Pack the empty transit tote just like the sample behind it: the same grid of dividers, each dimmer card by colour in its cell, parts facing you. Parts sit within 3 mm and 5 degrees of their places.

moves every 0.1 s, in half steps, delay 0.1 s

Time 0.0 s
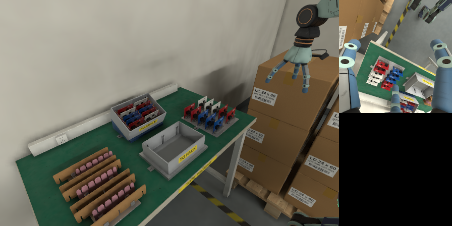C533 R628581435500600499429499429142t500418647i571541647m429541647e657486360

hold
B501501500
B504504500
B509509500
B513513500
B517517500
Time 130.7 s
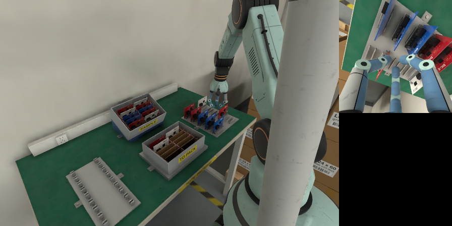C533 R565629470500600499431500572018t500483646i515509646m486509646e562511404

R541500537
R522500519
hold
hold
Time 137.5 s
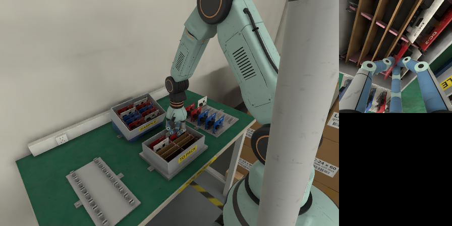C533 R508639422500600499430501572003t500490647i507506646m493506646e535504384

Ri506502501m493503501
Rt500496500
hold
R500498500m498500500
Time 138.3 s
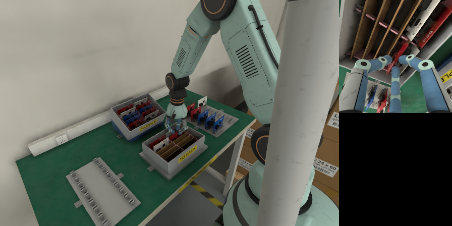C533 R509634422500600499430501572018t500483647i514508646m485509647e537502382

R541464521
R568488534
R583500540500502500500
R590502543
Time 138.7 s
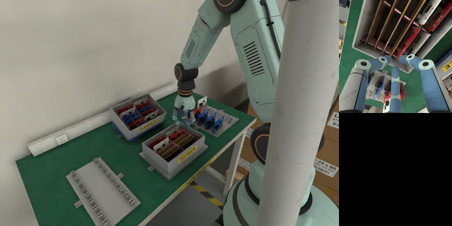C533 R519628427500600499430501572019t500482647i515508646m485509647e543498379

R590502543
R590502543
R590504543
R589504542
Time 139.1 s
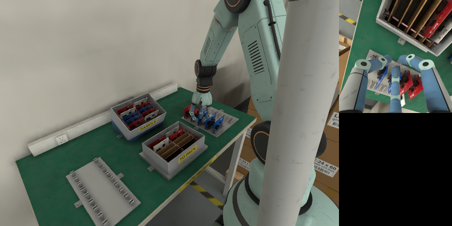C533 R539629437499600498431500572019t500482647i515508646m485509647e550498384

R589502542503502499500
R588502540
R569502532
R547502522
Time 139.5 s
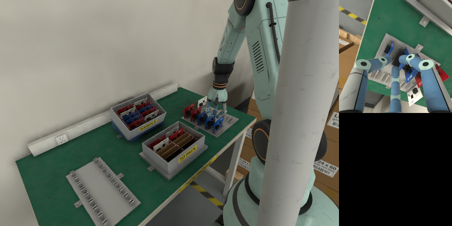C533 R558629446498600499431499573019t500482647i515508646m485509647e558500389

R523502513
hold
hold
hold
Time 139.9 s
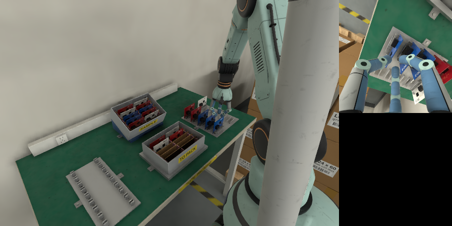C533 R563629448499600500431500573019t500482647i515508646m485509647e560501392

R502514497501500498500
R503528495
R502532497501500498500
R501528498
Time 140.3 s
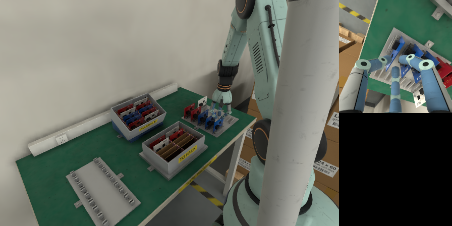C533 R563633447500600500431500573019t500482647i515508646m485509647e560502393

R501526498
R500522500t500505500i496498500m504497500
R500514500
R500506500t500505500i496498500m505497500
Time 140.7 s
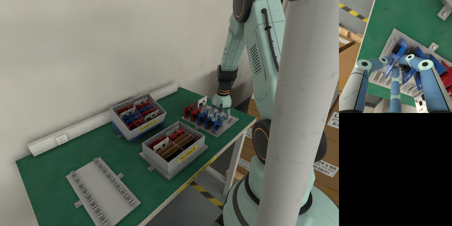C533 R563638447500600500431500573015t500485647i513508646m487508647e560505397

R500502500t500505500i496498500m505497500
Rt500505500i496498500m505497500
Rt500505500i496498500m505497500
Rt500501500i499499500
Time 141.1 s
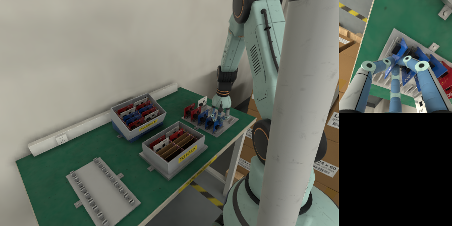C533 R563639447500600500431500573005t500490647i509506647m491505648e560505397

Rt500510494i488492492m513492491
Rt500520487i477486482m524485480
Rt500526481i471482474m529482472
Ri472483475m527482474
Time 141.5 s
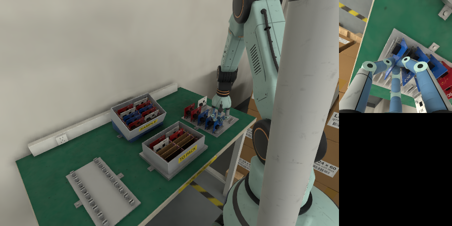C533 R563639447500600500431500573000t500492646i506504645m495504646e560505397

R500496500t500525483
R500482500
R500460500m527481475
R500432500
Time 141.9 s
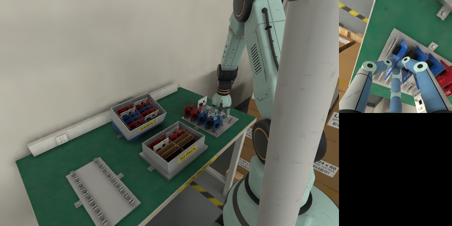C533 R563636447500600500431500573000t500493646i506504645m496504646e560504396

R497412496
R481412485
R460426473
R435456457
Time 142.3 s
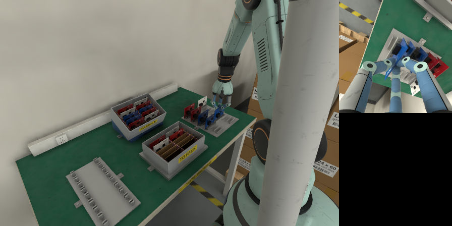C533 R560618445500600501431499573000t500493646i506504645m496504646e560496384

R418484445
R410496440m526480475
R410500440
R409502438
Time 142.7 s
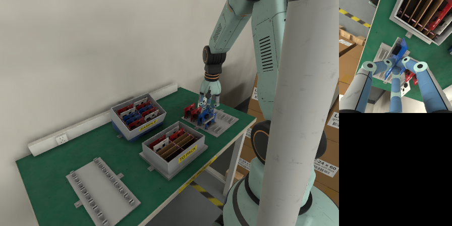C533 R542614433501600501431500573000t500493646i506504645m495504646e555491373

R411502439
R408502439498500503500
R408502439
R410502440
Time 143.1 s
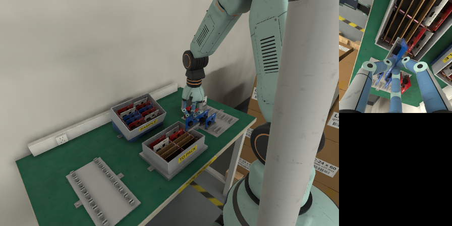C533 R523614420501600501431500573000t500493646i506504645m495504646e551490366

R410502440
R410510440
R413518442498498503500t501524484m525479475
R432522453
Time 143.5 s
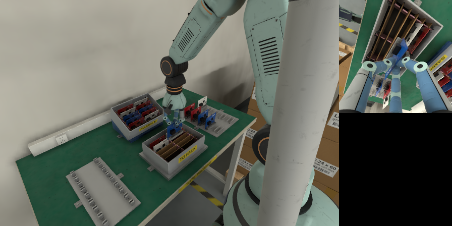C533 R503616407501600500431500573000t500492646i506504645m495504646e546490363

R452520467
R475514484
hold
hold
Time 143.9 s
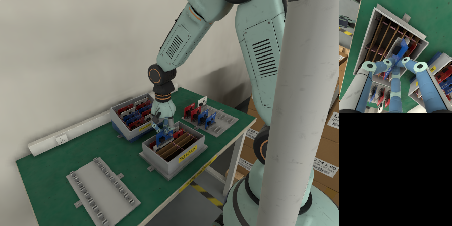C533 R494619401500600500431500572000t500492646i506504645m495504646e540492364

Rt501525483
R500502500
R502510501
R504520500500498500500
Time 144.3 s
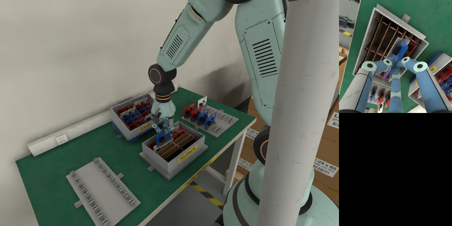C533 R495620401499600500431500572000t500492646i505504645m495504646e540492364

R503530499
R500534500
R500532500t501525483m524478475
R500528500
